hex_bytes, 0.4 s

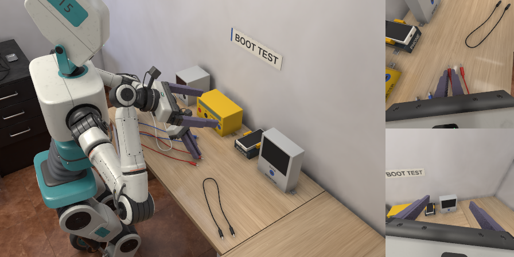R 36 680 925, 87 38 32, 30 12 -95, 128. L 12 1088 1156, 45 85 -26, -50 0 -86, 11. Base. Camera 1109, 0 63 77, 100 0 0

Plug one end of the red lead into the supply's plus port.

8008008008008008000008296B95058F6807667FFF800800800
